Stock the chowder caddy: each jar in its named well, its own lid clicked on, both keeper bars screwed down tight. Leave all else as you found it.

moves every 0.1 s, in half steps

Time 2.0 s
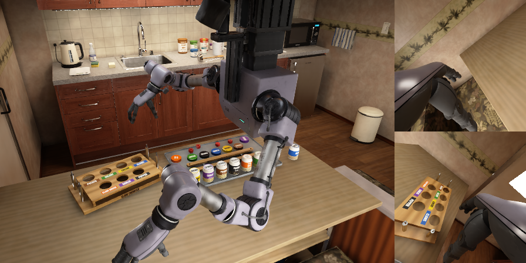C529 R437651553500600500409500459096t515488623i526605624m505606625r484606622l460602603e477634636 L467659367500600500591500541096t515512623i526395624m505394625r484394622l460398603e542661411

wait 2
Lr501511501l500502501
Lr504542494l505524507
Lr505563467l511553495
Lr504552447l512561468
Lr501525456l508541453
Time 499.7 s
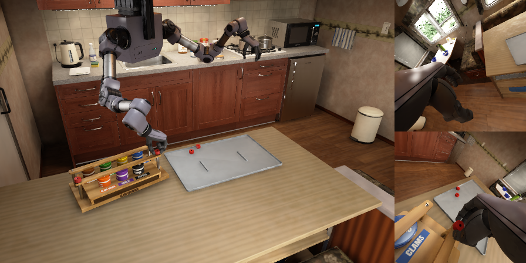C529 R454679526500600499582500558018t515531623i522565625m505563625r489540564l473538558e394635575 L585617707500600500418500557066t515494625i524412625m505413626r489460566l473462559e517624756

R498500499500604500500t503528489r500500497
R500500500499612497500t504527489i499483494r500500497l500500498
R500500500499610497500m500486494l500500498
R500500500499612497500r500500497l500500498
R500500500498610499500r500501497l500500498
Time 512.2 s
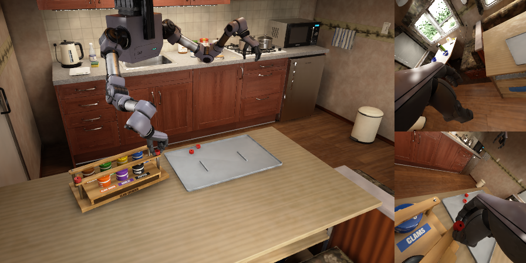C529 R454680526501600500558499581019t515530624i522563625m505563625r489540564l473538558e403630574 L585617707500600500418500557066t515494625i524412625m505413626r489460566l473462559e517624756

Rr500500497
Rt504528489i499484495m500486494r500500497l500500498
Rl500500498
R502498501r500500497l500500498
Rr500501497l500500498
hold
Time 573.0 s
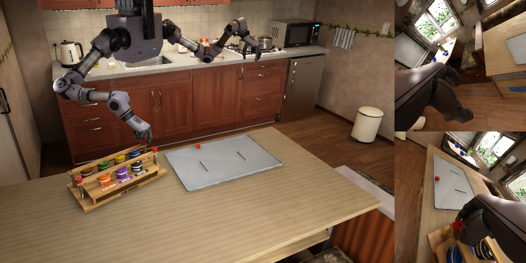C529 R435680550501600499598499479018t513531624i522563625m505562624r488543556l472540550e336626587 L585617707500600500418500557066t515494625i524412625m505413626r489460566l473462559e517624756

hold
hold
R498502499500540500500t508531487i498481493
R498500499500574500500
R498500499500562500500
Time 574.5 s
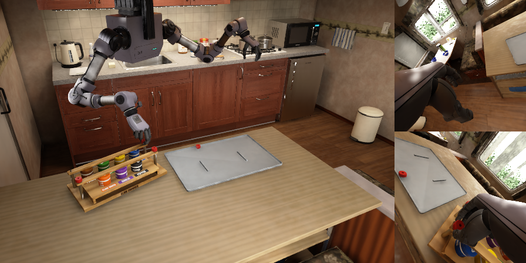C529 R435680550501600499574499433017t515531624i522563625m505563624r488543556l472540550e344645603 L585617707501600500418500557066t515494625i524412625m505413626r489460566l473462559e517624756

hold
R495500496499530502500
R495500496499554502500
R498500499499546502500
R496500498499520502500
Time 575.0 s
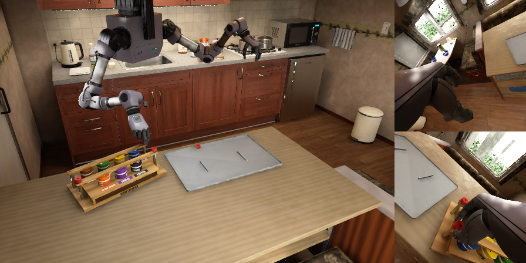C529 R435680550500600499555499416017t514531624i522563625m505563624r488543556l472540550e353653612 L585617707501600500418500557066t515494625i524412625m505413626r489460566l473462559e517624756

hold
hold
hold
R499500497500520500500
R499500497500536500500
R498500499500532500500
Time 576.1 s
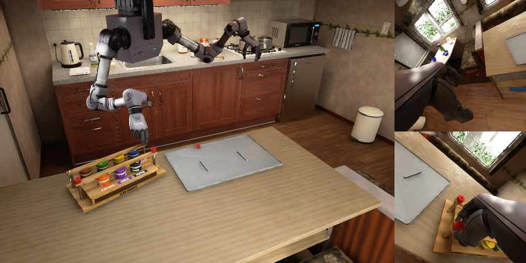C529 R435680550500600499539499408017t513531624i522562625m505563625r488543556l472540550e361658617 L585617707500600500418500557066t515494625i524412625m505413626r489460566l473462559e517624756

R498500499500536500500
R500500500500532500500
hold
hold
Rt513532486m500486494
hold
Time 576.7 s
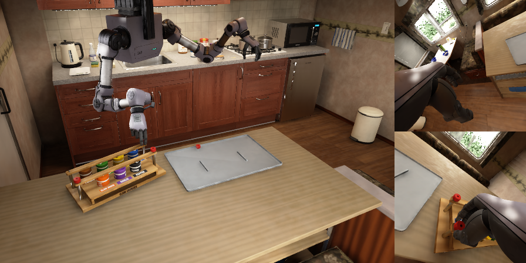C529 R435680550500600499524499403018t513531624i522562625m505564625r488543556l472540550e368660621 L585617707500600500418500557066t515494625i524412625m505413626r489460566l473462559e517624756

hold
R500500500500520500500
R497500501500534500500
R497500501500530500500
R494500499
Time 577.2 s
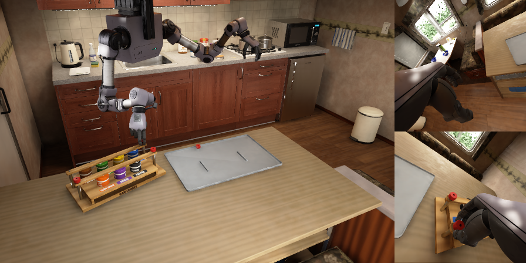C529 R434680550500600499508499400018t514530624i522563625m505563624r488543556l472540550e373662623 L585617707500600500418500557066t515494625i524412625m505413626r489460566l473462559e517624756

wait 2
Rt512532486m500488496
hold
R498500499500506500500
R498502499500520500500
R500502500500534500500
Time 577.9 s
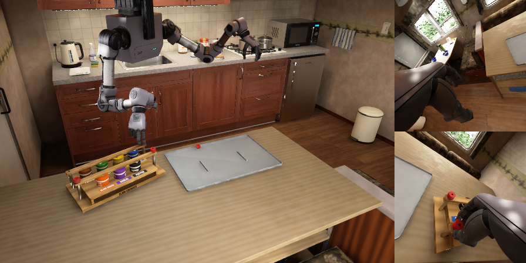C529 R434680550499600499506499400018t515530624i522563625m505562625r488543556l472540550e374662624 L585617707500600500418500557066t515494625i524412625m505413626r489460566l473462559e517624756

R502500501500528500500
Ri498479492m500491496
hold
Rt504530487m500490495
hold
Rt502529487
Rt501523491i499485494m500492496
Rt501508498i499495499m500497499
Rt501500500i500501500m500500501
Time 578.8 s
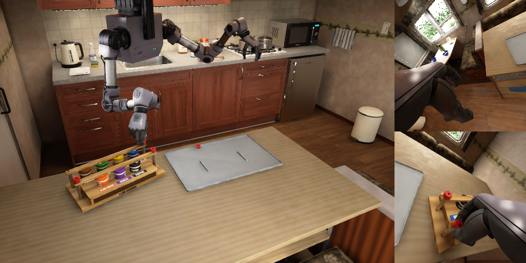C529 R434680550499600499491499400017t520531624i522564625m505561625r488543556l472540550e379663625 L585617707500600500418500557066t515494625i524412625m505413626r489460566l473462559e517624756

Rt501499500m500501500
Ri500501500
Rt500500499
Rt500498500i500502500m500503500
Rt498494500i501506499m500508500r500499503l500499503
Rt496492500i501508499m500511500r500498506l500499504
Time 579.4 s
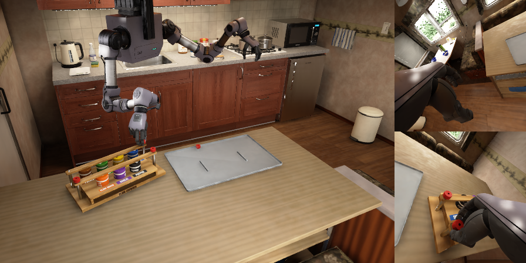C529 R434680550499600499491499400025t521527624i522568626m505565625r488542556l472540551e379663625 L585617707500600500418500557066t515494625i524412625m505413626r489460566l473462559e517624756

Rt496495500i500504499m500507500r500497507l500499504
Rt496498500m500502500r500498506l500499505
Ri500498500r500500505l500499504
Rl500499504
hold
R500496500r500500501
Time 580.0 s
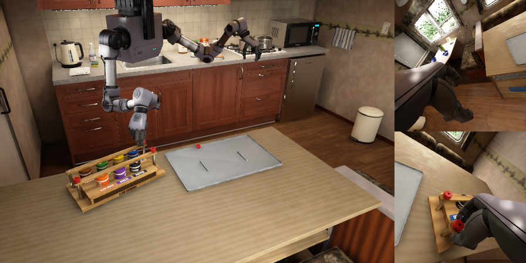C529 R434680550499600499491499400035t515522624i523572625m505571625r489540566l473538559e379663625 L585617707500600500418500557066t515494625i524412625m505413626r489460566l473462559e517624756

R504478502
R507458503
R516454508500498500500
R524462511502494501500
R531472515502486501500
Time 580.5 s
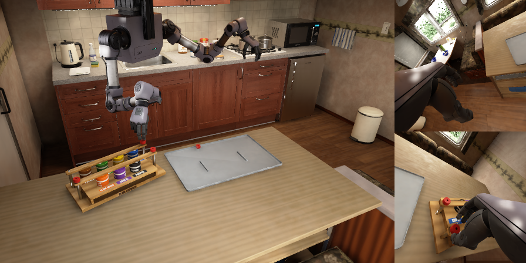C529 R437671551499600499493499400035t515522624i523571625m505571625r489540566l473538559e386663624 L585617707500600500418500557066t515494625i524412625m505413626r489460566l473462559e517624756

R533480515500476500500
R535488519500466500500
R540492519500462500500
R542496520500460500500
R542498520501460498500
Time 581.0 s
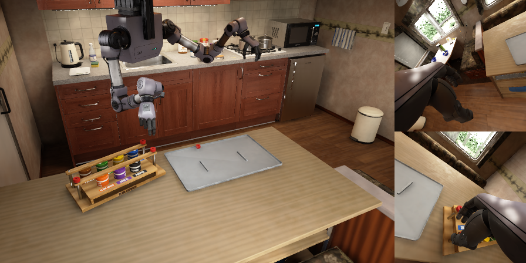C529 R446668555499600499521499402035t515522624i523571625m505571625r489540566l473538559e392663628 L585617707500600500418500557066t515494625i524412625m505413626r489460566l473462559e517624756

R542502520501460498500
R542506520500460500500
R542508520500460500500
R539508521501462498500
R540510519501462498500
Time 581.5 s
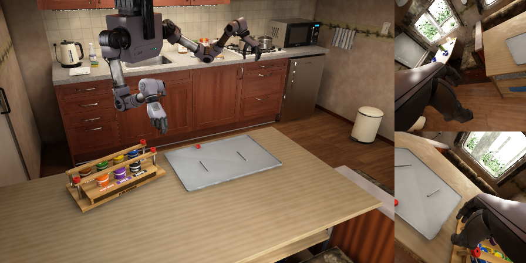C529 R457669560500600499554499416035t515522624i523571625m505571625r489540566l473538559e395663631 L585617707500600500418500557066t515494625i524412625m505413626r489460566l473462559e517624756

R542512520500460500500
R542512520500460500500
R540510519501460498500
R540512519501460498500
R540512519500462500500
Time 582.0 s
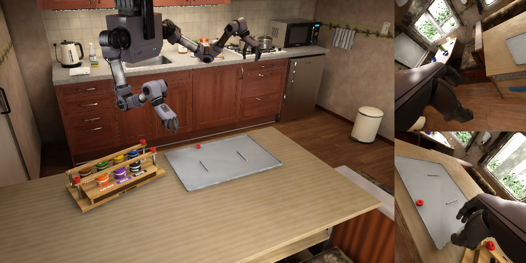C529 R468672565500600499580499440035t515522624i523571625m505571625r489540566l473538559e399662630 L585617707500600500418500557066t515494625i524412625m505413626r489460566l473462559e517624756

R541514521500462500500
R542514520501462498500
R542514520501460498500
R540514519500460500500
R542514520500460500500
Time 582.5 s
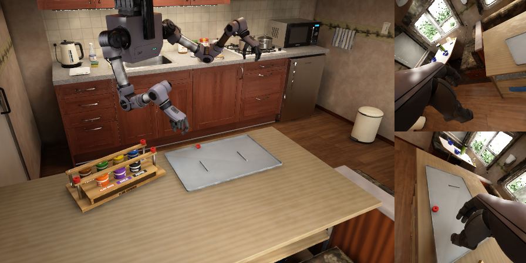C529 R479676570500600499596499472035t515522624i523571625m505571625r489540566l473538559e404661628 L585617707500600500418500557066t515494625i524412625m505413626r489460566l473462559e517624756

R542516520501460498500
R542518520501460498500
R540518519500462500500
R539520521500462500500
R540520519500462500500
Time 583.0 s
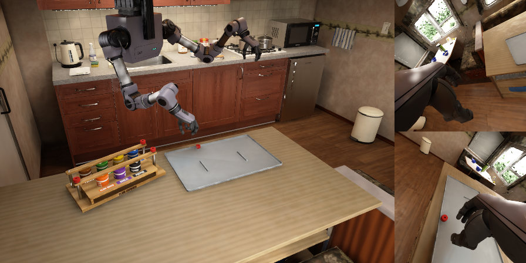C529 R489681575501600499600499507035t515522624i523571625m505571625r489540566l473538559e412658625 L585617707500600500418500557066t515494625i524412625m505413626r489460566l473462559e517624756

R533520515500468500500
R531520515501474498500
R535532519501486498500
R543548520
R536556517500500500500
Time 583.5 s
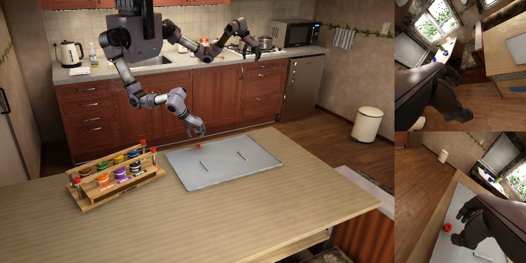C529 R499689580501600500597499526035t515522624i523571625m505571625r489540566l473538559e419656625 L585617707500600500418500557066t515494625i524412625m505413626r489460566l473462559e517624756

R520556509
R507542503
R504526502
R500512500
R497508501
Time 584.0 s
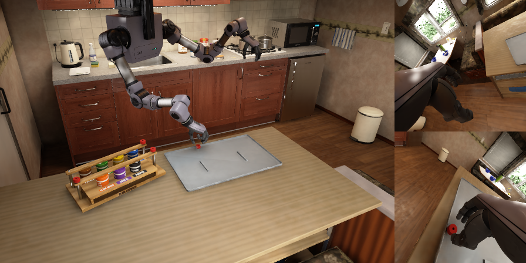C529 R502698581501600499597499525035t515522624i523571625m505571625r489540566l473538559e420655626 L585617707500600500418500557066t515494625i524412625m505413626r489460566l473462559e517624756

hold
hold
hold
R501502498
R501508498
R500514500
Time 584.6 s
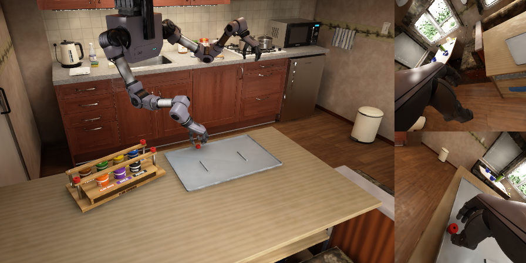C529 R502699581501600499597499525035t515522624i523571625m505571625r489540566l473538559e420656626 L585617707500600500418500557066t515494625i524412625m505413626r489460566l473462559e517624756

R500520500
R500522500
R500518500t500501500m500499500
R500514500t500504500i500497500m500496500
R500512500
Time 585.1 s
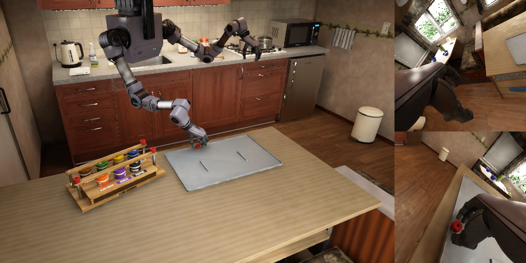C529 R502704581501600499597499525033t515523624i523571625m505570625r489540566l473538559e419656626 L585617707500600500418500557066t515494625i524412625m505413626r489460566l473462559e517624756

Rt500504500i500497500m500496500
Rt500503500i500497500m500496500
Rt500503500i500497500m500496500
Rt500503500i500497500m500496500
Rt499503500i500497500m500496500
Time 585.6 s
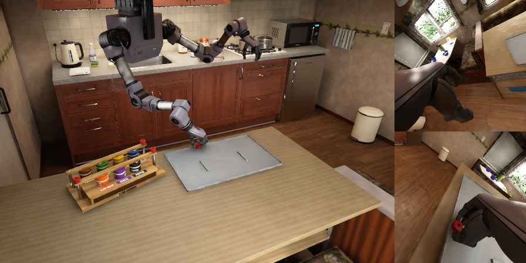C529 R502704581501600499597499525022t515528624i522566625m505564625r489540566l473538559e419656626 L585617707500600500418500557066t515494625i524412625m505413626r489460566l473462559e517624756

Rt499501500i500497500m500496500
Ri500501500m500500499
Rt501512497i500496499m500496498r500500498l500500499
Rt503524492i499491497m500491496r500500497l500500497
Rt504530488i499486495m500486494
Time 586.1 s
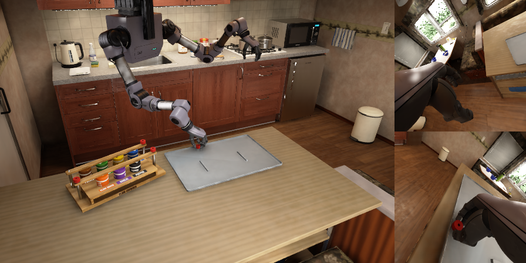C529 R502704581501600499597499525018t515531624i522566625m505562625r489540565l473538558e419656626 L585617707500600500418500557066t515494625i524412625m505413626r489460566l473462559e517624756

Rt503527489i499485495r500500497
Rt503527489i499484495m500486494r500500497l500500498
Rl500500498
R498498499r500500497l500500498
R498482499l500501498
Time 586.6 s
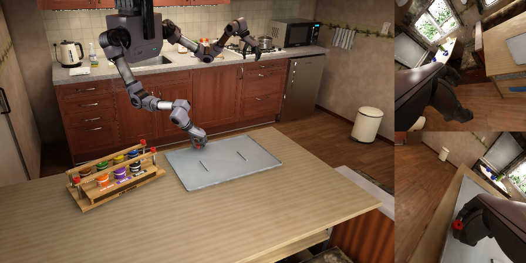C529 R502704581501600499597499525016t515532624i522565625m505561625r489540561l473538555e419656626 L585617707500600500418500557066t515494625i524412625m505413626r489460566l473462559e517624756

R495462496
R492436485500496500500r500501497l500501498
R483414474500492500500
R475402464500488500500
R469402459502482501500r500501499l500501499
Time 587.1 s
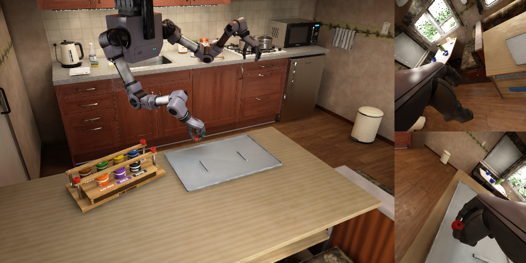C529 R498687576502600499595499530016t515532624i522565625m505561625r488541557l473539552e418655621 L585617707500600500418500557066t515494625i524412625m505413626r489460566l473462559e517624756

R466404455502480501500
R468414456502480501500
R473432463502486501500
R482456474
R491478487500498500500
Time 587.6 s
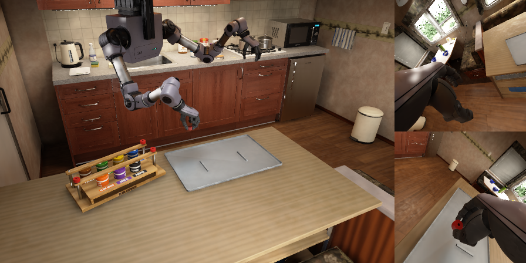C529 R491668567501600500591499542016t515532624i522565625m505561625r488542556l472540551e416650605 L585617707500600500418500557066t515494625i524412625m505413626r489460566l473462559e517624756

R495492496
hold
hold
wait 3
R502500501
hold
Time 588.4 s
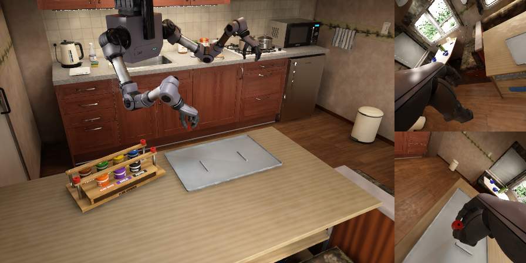C529 R490667566501600500590499543016t515532624i522565625m505561625r488542556l472540551e416650604 L585617707500600500418500557066t515494625i524412625m505413626r489460566l473462559e517624756

hold
hold
B499497498
B497488492
B493475484
R497500496 B489462475
